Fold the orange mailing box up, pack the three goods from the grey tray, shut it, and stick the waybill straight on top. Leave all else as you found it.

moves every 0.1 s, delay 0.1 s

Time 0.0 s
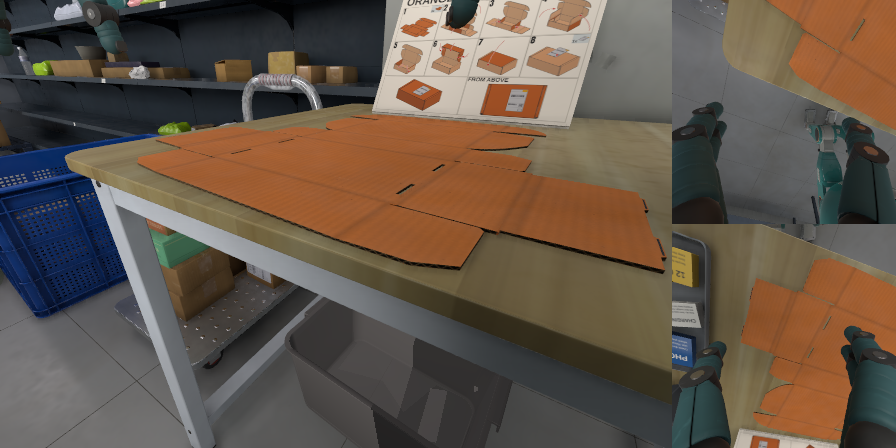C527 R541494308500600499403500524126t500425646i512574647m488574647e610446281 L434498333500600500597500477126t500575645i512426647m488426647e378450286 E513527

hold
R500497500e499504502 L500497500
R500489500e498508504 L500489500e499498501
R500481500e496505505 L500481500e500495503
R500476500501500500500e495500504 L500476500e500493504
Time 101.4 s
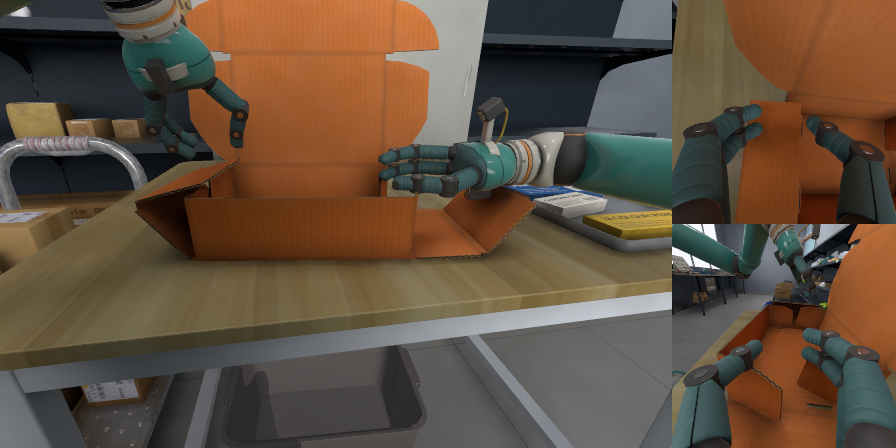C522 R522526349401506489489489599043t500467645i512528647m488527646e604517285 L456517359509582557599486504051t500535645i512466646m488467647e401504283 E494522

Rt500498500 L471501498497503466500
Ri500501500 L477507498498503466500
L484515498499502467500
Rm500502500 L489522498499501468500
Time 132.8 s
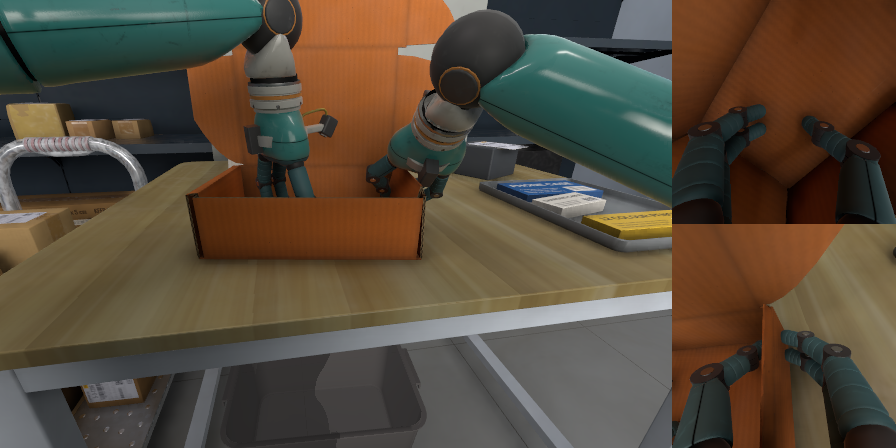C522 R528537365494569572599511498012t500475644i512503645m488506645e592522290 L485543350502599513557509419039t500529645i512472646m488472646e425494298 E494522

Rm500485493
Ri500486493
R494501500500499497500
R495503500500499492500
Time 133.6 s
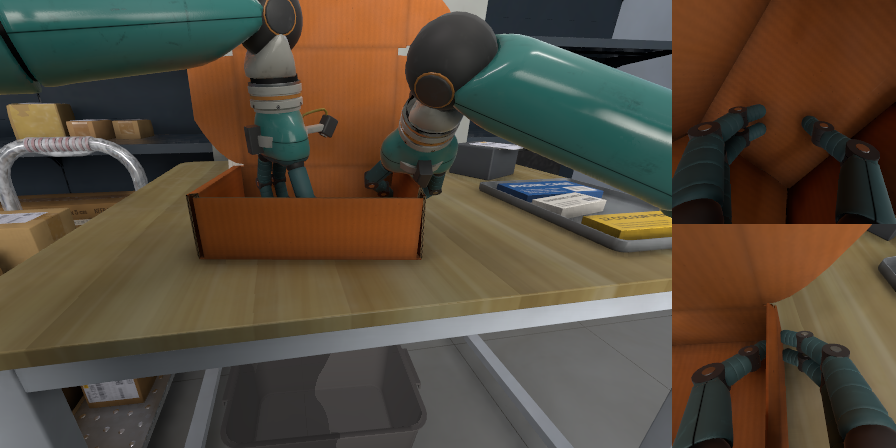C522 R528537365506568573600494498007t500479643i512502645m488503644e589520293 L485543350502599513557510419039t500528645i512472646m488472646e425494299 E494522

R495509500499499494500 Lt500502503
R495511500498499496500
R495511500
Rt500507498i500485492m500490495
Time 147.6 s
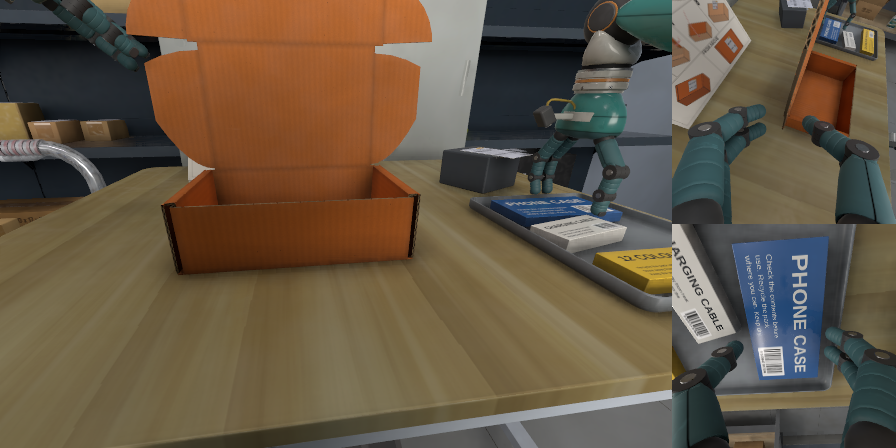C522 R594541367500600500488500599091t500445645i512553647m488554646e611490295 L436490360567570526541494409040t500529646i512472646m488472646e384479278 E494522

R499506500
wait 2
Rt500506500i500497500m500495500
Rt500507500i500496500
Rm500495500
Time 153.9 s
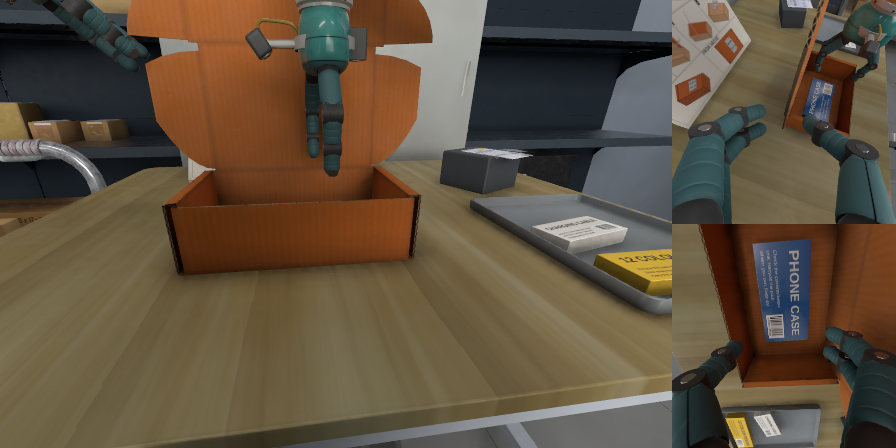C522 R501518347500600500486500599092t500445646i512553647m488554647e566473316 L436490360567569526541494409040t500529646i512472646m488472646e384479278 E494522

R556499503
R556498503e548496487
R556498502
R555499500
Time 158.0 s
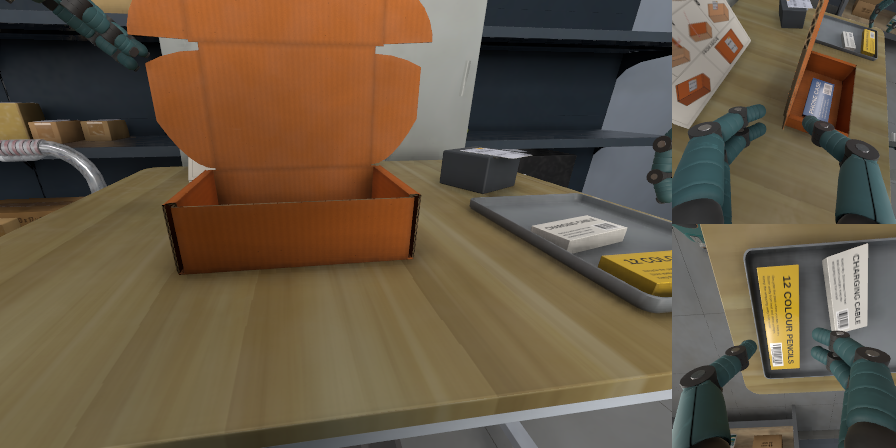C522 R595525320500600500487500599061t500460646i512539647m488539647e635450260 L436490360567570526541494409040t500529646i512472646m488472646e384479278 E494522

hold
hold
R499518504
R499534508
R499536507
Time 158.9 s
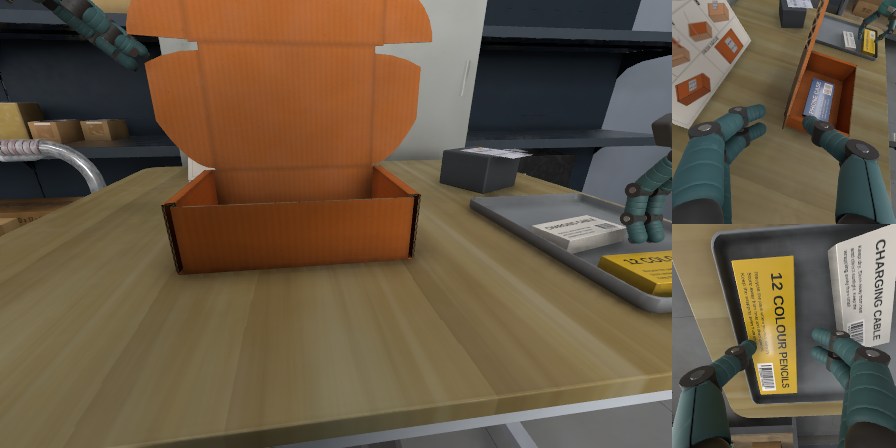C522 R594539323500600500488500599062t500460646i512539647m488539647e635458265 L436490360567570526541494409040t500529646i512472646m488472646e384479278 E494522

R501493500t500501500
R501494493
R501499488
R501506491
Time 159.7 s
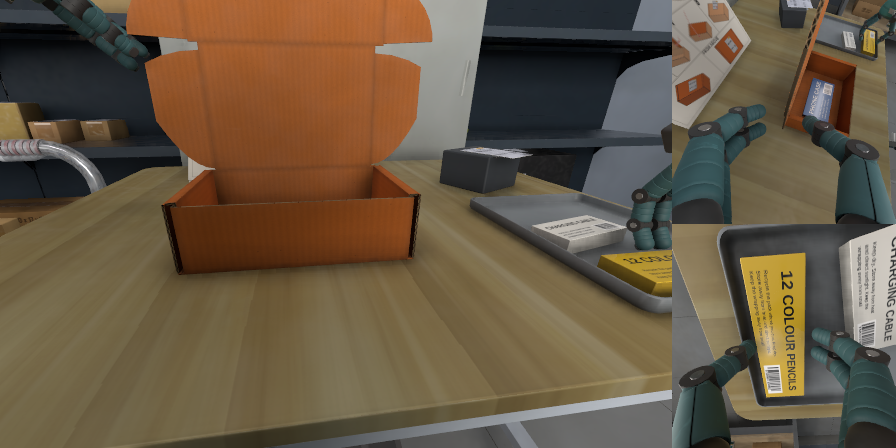C522 R595541321500600500487500599061t500461646i512539647m488539647e635457264 L436490360567570526541494409040t500529646i512472646m488472646e384479278 E494522

hold
R500501500
Rt500498500
Rt500504500i500496500m500496500
Rt500505500i500495500m500495500
hold
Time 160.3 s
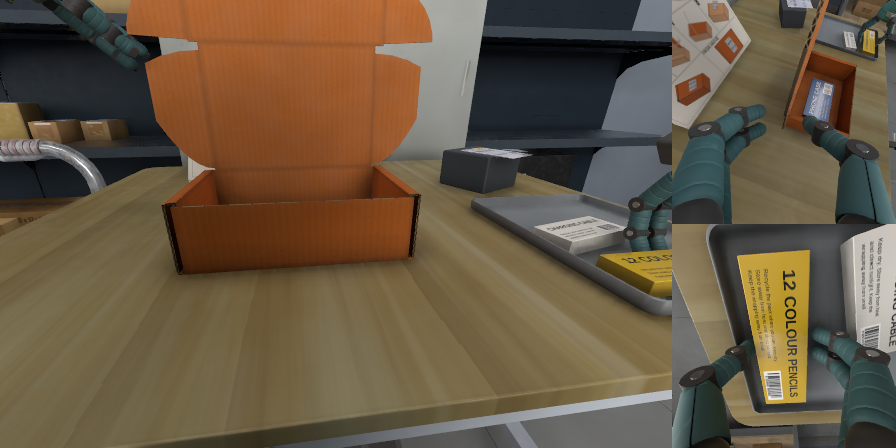C522 R595543321500600500488500599060t500461646i512538647m488538647e635457264 L436490360567570526541494409040t500529646i512472646m488472646e384479278 E494522

Rt500505500i500495500m500495500
Rt500505500i500495500m500495500
Rt500500499i500499500m500495500
Rt500504499i500498499m500497499
Rt500508498i500495499m500495499
R500499500t500512498i500493499m500493499
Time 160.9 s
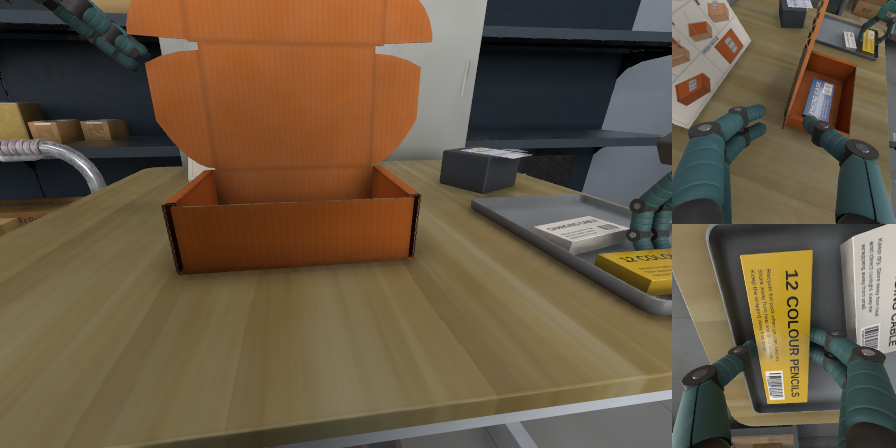C522 R595543321500600500488500599052t500465645i512534646m488534647e635457264 L436490360567570526541494409040t500529646i512472646m488472646e384479278 E494522

R500488500
R500475500i500492499m500492499
R497465500
R493462500i500491499
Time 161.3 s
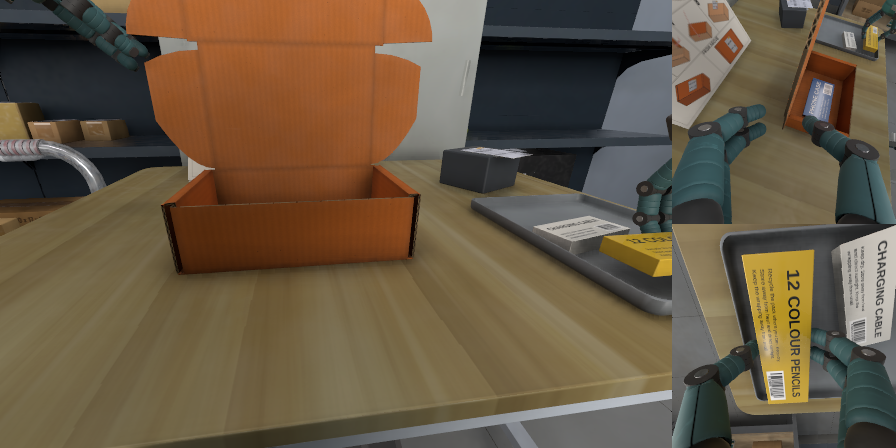C522 R595536321500600500488500599050t500467645i512534647m488534647e635455263 L436490360567570526541494409040t500529646i512472646m488472646e384479278 E494522

R487463504
R479469509
R467480517e491516530
R458489524500499500500e484524543
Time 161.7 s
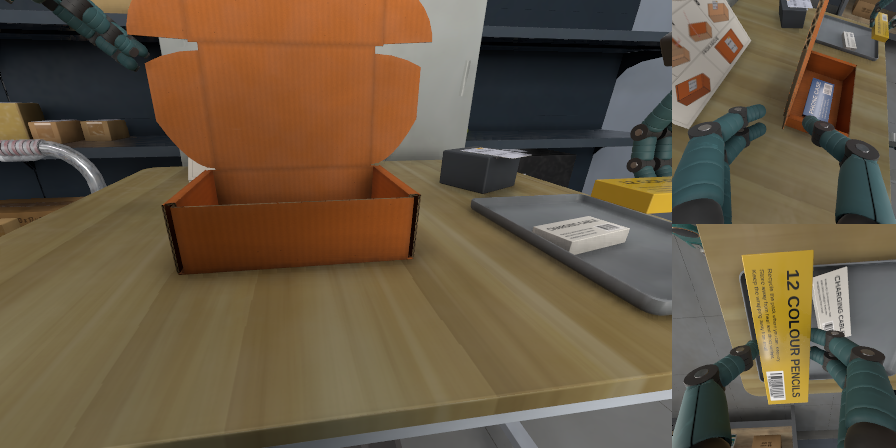C522 R585521324500600500488500599050t500467645i512533647m488534647e633456268 L436490360567570526541494409040t500529646i512472646m488472646e384479278 E494522

R454492528e478529549
R453494528e472527548
R452494528
R452494527
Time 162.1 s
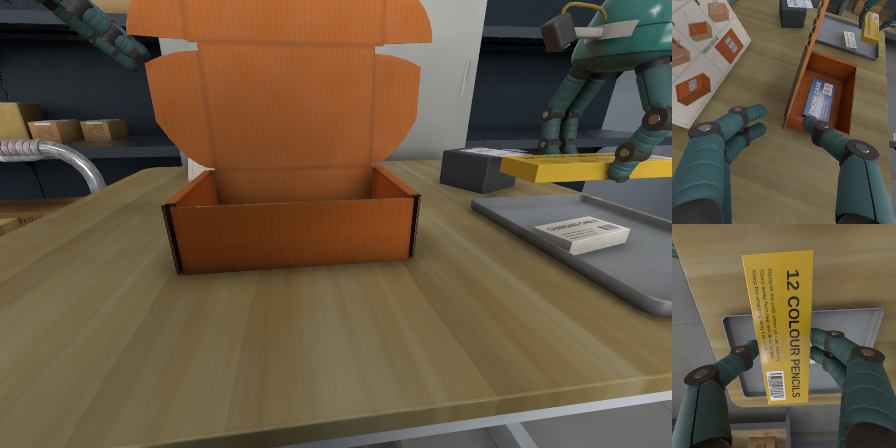C522 R565518336500600500487500599050t500467645i512533647m488534647e621467288 L436490360567570526541494409040t500529646i512472646m488472646e384479278 E494522

R453494525
R452495523500499500500
R451496518
R449497513
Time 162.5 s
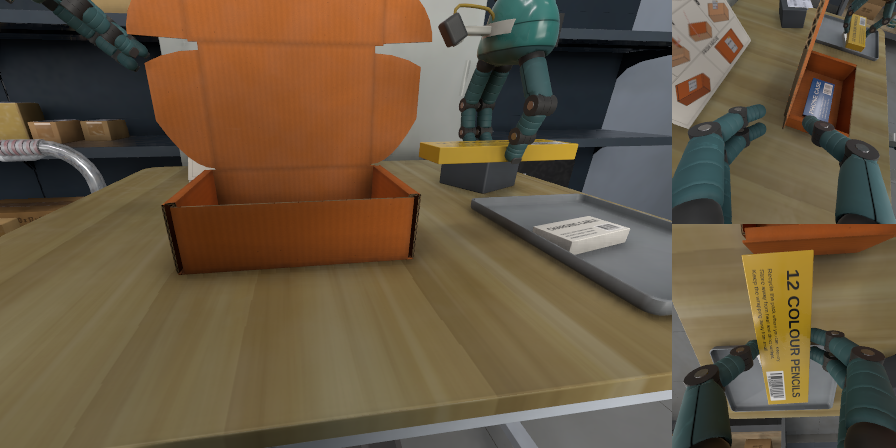C522 R547516345500600499486501599050t500467645i512533647m488534647e608470300 L436490360567570526541494409040t500529646i512472646m488472646e384479278 E494522

R447499507
R446500502e458501519
R446502499e458500516
R445501498e457500513
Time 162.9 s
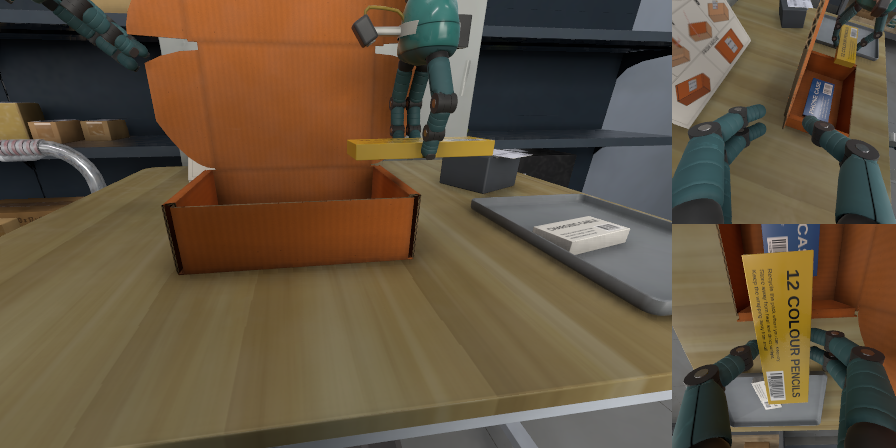C522 R522516348500600499486501599050t500467645i512533647m488534647e585472312 L436490360567570526541494409040t500529646i512472646m488472646e384479278 E494522

R445502497e454501511
R445501497e453500508
R446502497e452499505
R449501497e454498502
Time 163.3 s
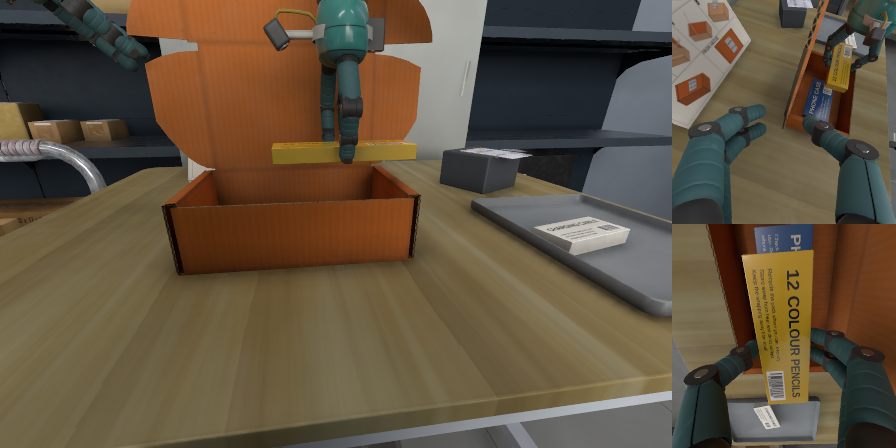C522 R498517347500600499486501599050t500467645i512533647m488534647e564472316 L436490360567570526541494409040t500529646i512472646m488472646e384479278 E494522

R468501498e471498500
R489501499
hold
hold
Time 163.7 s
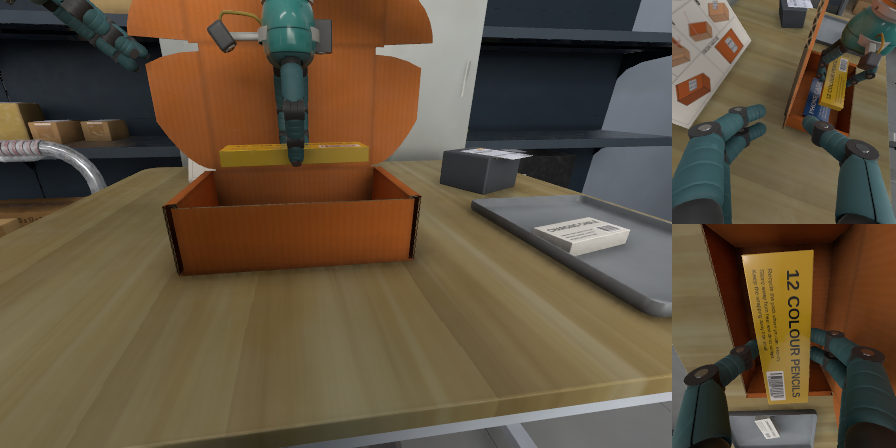C522 R490518346500600500486501599050t500467645i512533647m488534647e556472316 L436490360567570526541494409040t500529646i512472646m488472646e384479277 E494522

hold
hold
R498518501
R497536502
R498543502
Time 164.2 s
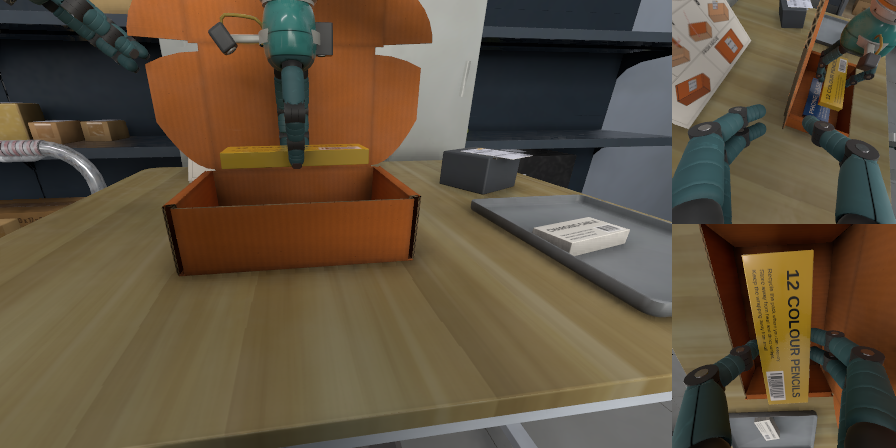C522 R490520346500600500486500599050t500467645i512533647m488534647e556473316 L436490360567570526541494409040t500529646i512472646m488472646e384479278 E494522

R499539501
R500530500
R500520500
R500510500
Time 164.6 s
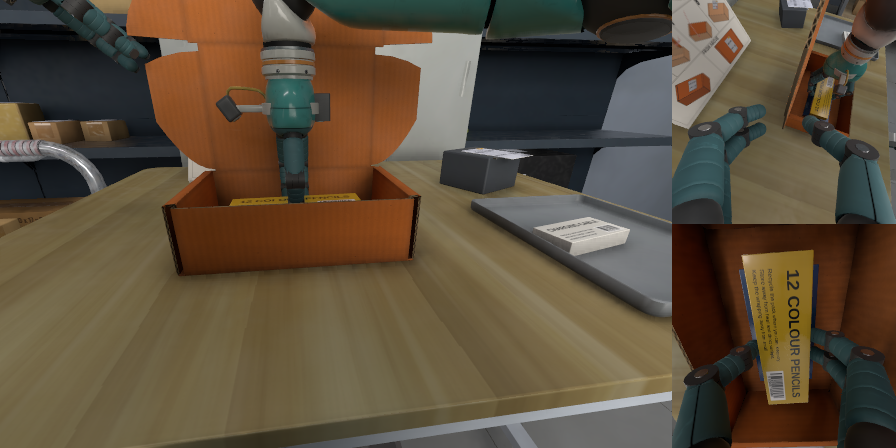C522 R489537347500600499486501599050t500467645i512533647m488534647e556482315 L436490360567570526541494409040t500529646i512472646m488472646e384479277 E494522

hold
R500500500
hold
Rt500507499i500494499m500494499
R500499500t500502500i500498500m500498500
R500497500t500499500i500501500m500501500
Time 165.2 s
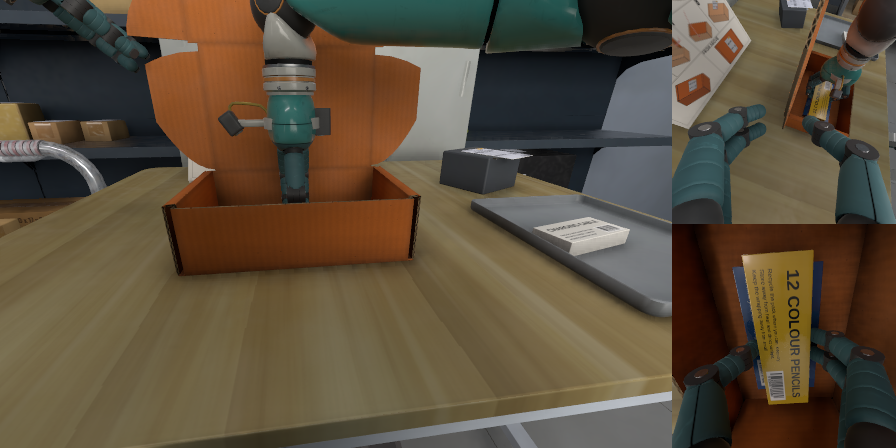C522 R489539347500600500486500599050t500467645i512533647m488534647e556484315 L436490360567570526541494409040t500529646i512472646m488472646e384479277 E494522

R500494500t500498500i500502500m500502500
R500490500t500497500i500503500m500504500
R500479499t500496500i500504500m500505500
R501468499t500496500i500504500m500503500e502481503
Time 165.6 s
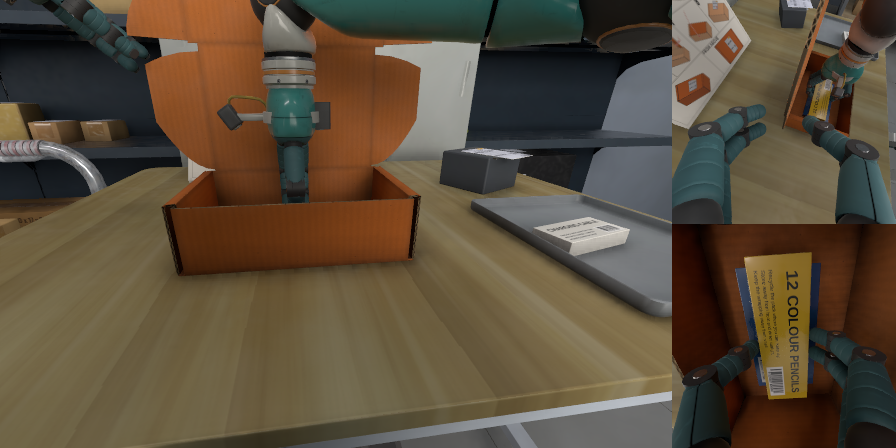C522 R489537347500600500486500599055t500464646i512535647m488536647e556482315 L436490360567570526541494409040t500529646i512472646m488472646e384479277 E494522

R503462498
R508462498
R523472500500500500500
R541485502
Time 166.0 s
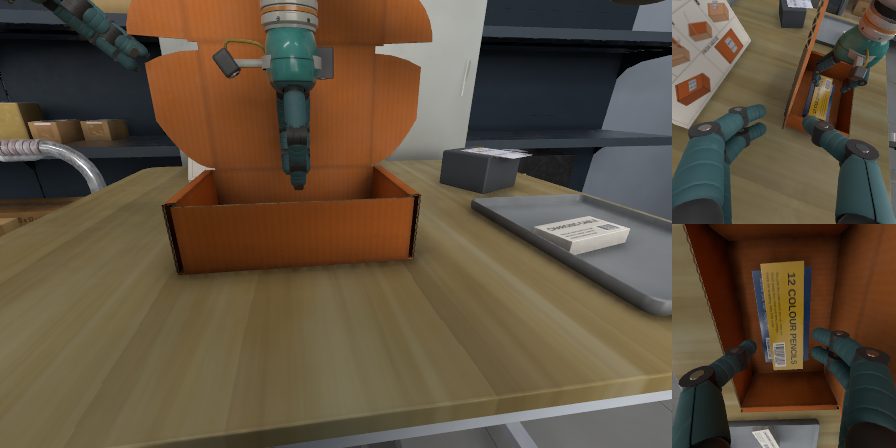C522 R491520346500600500486500599061t500460646i512539647m488539647e561473316 L436490360567569526541494409040t500529646i512472646m488472646e384479278 E494522

R553495503
R556497503e550498493
R556498503e548498490
R556499503e547497487
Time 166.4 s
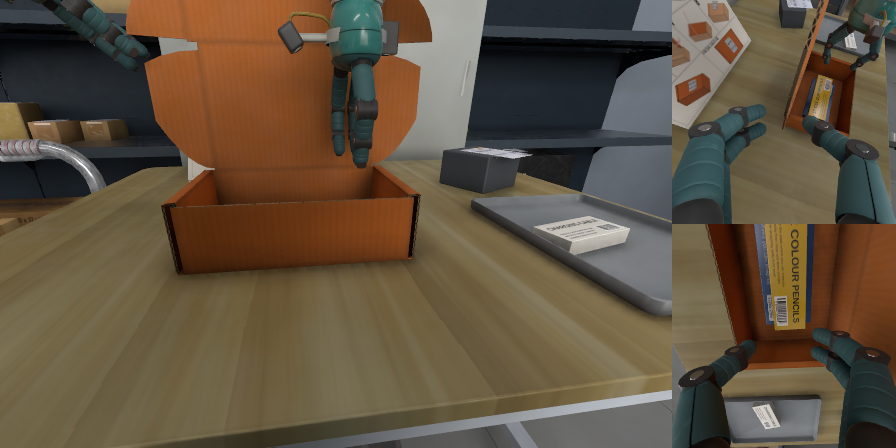C522 R511517347500600500486500599061t500460646i512539647m488539647e576473315 L436490360567569526541494409040t500529646i512472646m488472646e384479278 E494522

R557500503
R556500502
R555502500500498500500
R554504497500496500500
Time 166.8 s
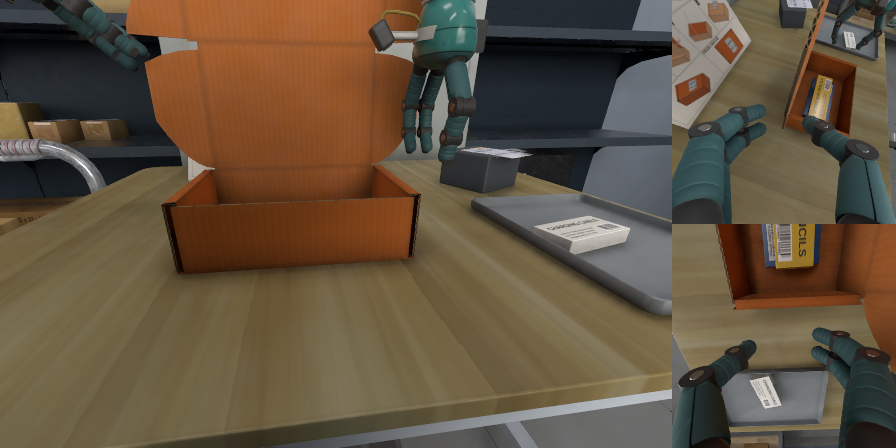C522 R535517348500600500486500599061t500460646i512539647m488539647e596472308 L436490360567569526541494409040t500529646i512472646m488472646e384479278 E494522

R552507494499495500500
R550509492499493500500
R550512491500492499500e534492471
R550512490500492499500
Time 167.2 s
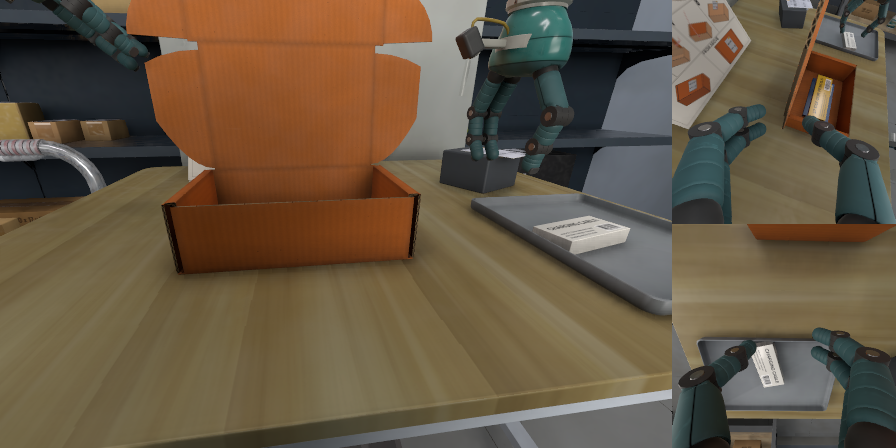C522 R557520346499600500478500598061t500460646i512539647m488539647e613471297 L436490360567569526541494409040t500529646i512472646m488472646e384479278 E494522

R550512489500492500500
R546511490500492500500
R529507494500495500500
hold
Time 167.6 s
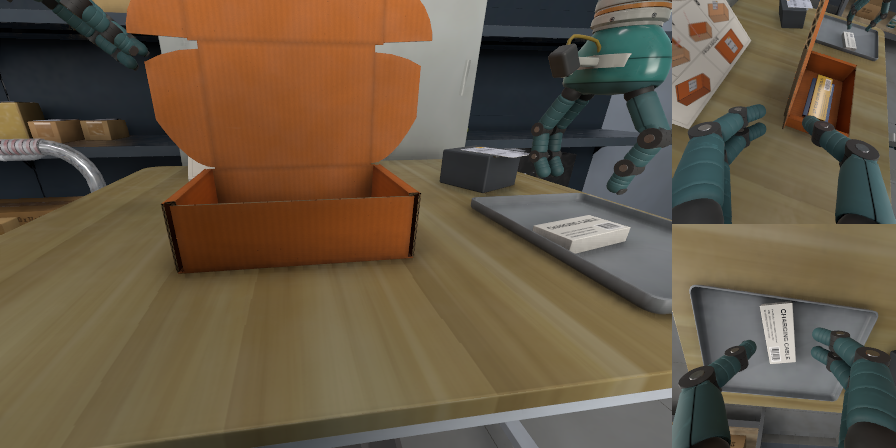C522 R578524342500600500467500594061t500460646i512539647m488539647e625467284 L436489360567569526541494409040t500529646i512472646m488472646e384478278 E494522

R501500500
hold
hold
hold
hold
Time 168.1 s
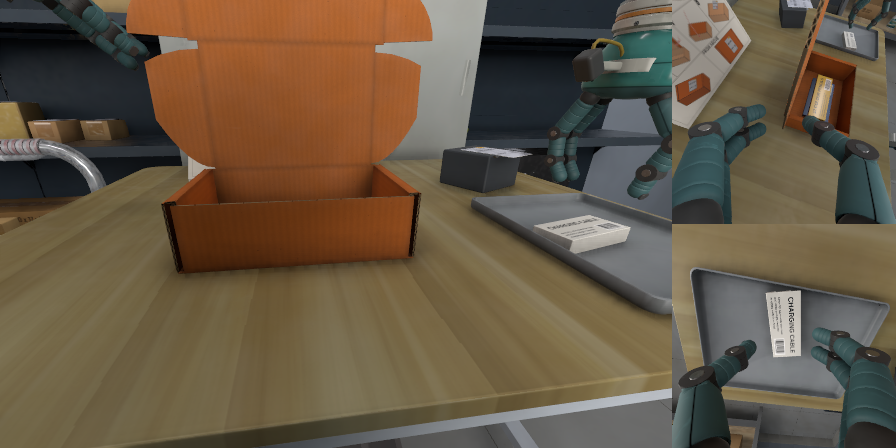C522 R581525341500600500465500594062t500460646i512539647m488539647e627466282 L436490360567570526541494409040t500529646i512472646m488472646e384478278 E494522

R500522501
R502541501
R502544500
R501532500
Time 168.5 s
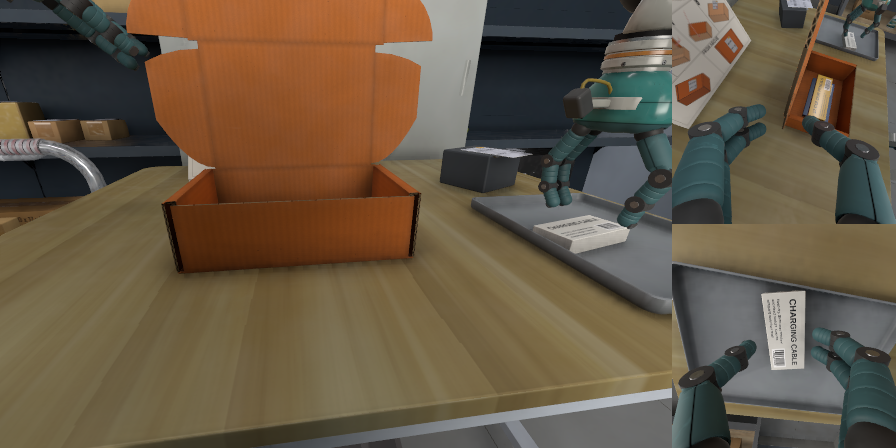C522 R582536341500600500465500594062t500460646i512539647m488539647e627469282 L436490360567570526541494409040t500529646i512472646m488472646e384478278 E494522

R500518500
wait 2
R500500500
Rt500504500i500496500m500496500
Rt500512500i500488500m500489500
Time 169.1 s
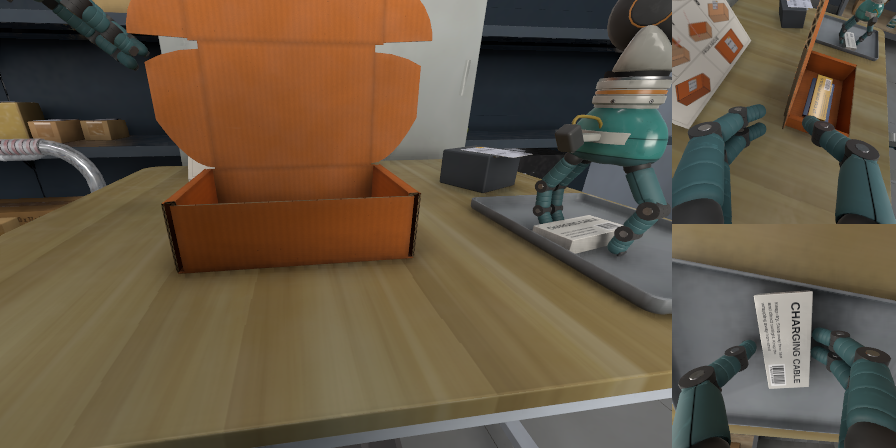C522 R582542341500600500465500594061t500460646i512539647m488538647e626473282 L436490360567570526541494409040t500529646i512472646m488472646e384478278 E494522

Rt500504500i500497500m500497500
Rt500507499i500494499m500494499
Rt500510497i500492498m500491498
hold
R500498500t500510498i500492499
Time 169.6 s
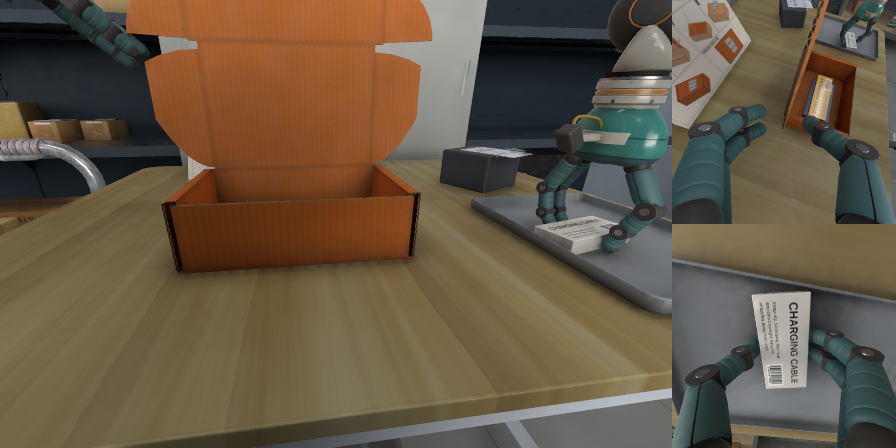C522 R582542341500600500465500594046t500469645i512531646m488531646e626473282 L436490360567570526541494409040t500529646i512472646m488472646e384478278 E494522

R500487500
R499474500
R497464499m500492499
R493460499e498483502
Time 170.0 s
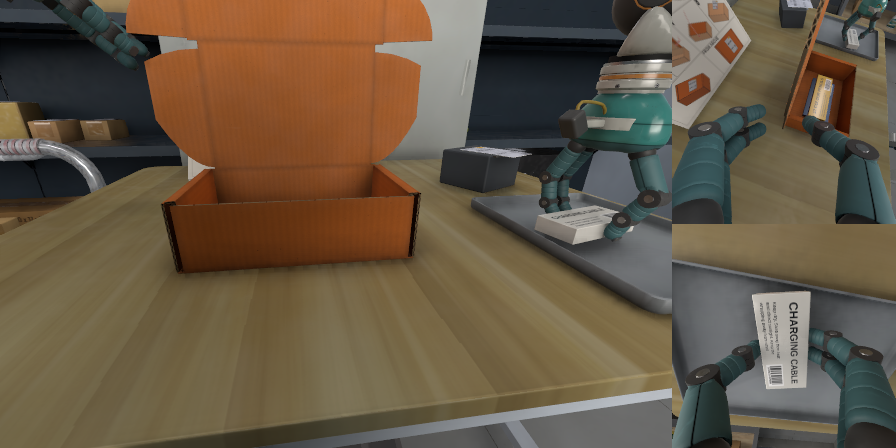C522 R582537341500600500465500594045t500469645i512531646m488531646e627471282 L436490360567570526541494409040t500529646i512472646m488472646e384478278 E494522

R483462501499502500500
R473468505500504500500
R460480508500506500500
R451486512500508500500
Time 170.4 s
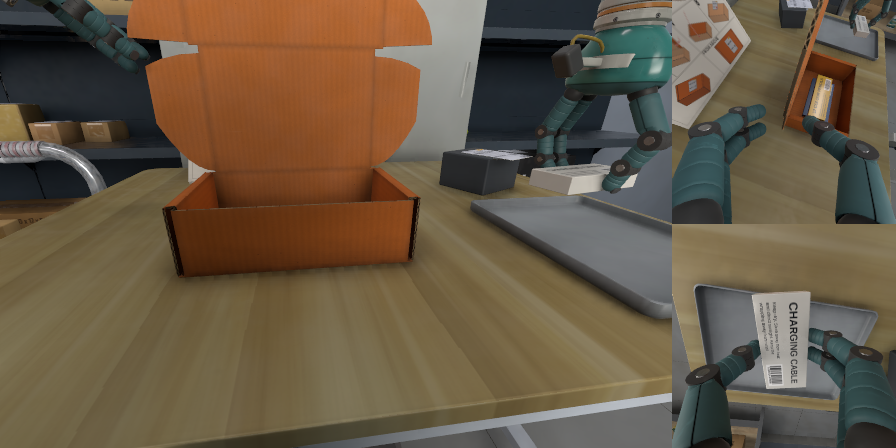C522 R573521342500600500469500595045t500469645i512531646m488531647e621468289 L436491360567570526541493409040t500529646i512472646m488472646e384479277 E494522

R445490512499509500500
R445491511500509500500
R445493509500508500500
R445495506500506500500e460502526
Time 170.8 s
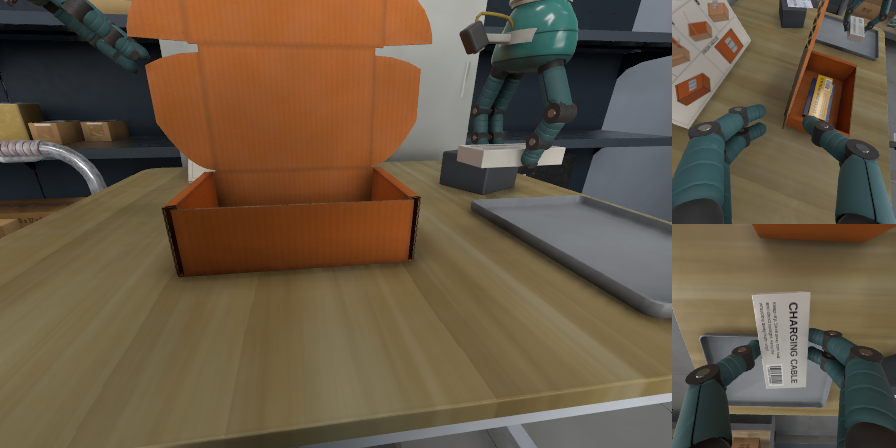C522 R553517346500600500480500598045t500469645i512531646m488531647e609471300 L436491360567570526541494409040t500529646i512472646m488472646e384479277 E494522

R444498503501503500500e459500523
R443500500
R443501498
R444502497
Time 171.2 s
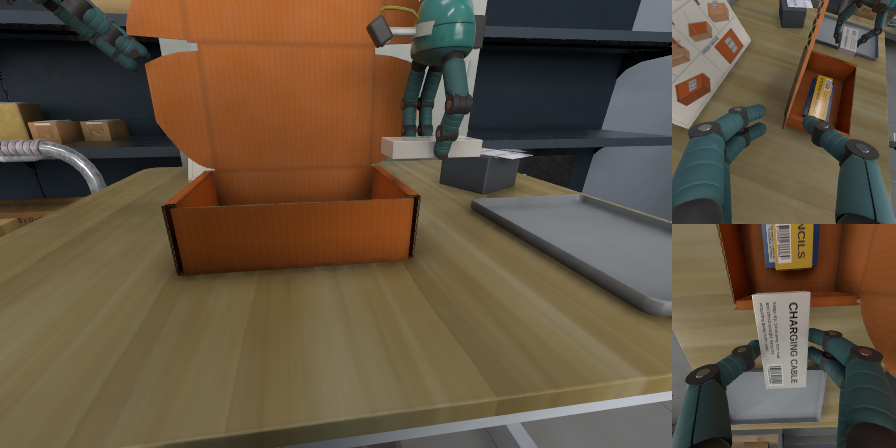C522 R525516348500600500486500599045t500469645i512531646m488531647e586472312 L436490360567570526541494409040t500529646i512472646m488472646e384479278 E494522

R443502497
R444502497
R443502497
R448501497e452495503
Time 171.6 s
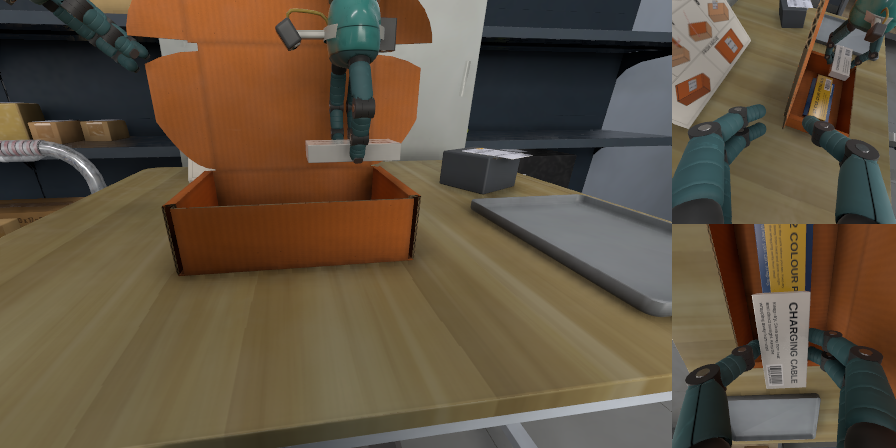C522 R501517347500600500485500599045t500469645i512531646m488531647e564473316 L436490360567570526541494409040t500529646i512472646m488472646e384479278 E494522

R467501498
hold
hold
hold
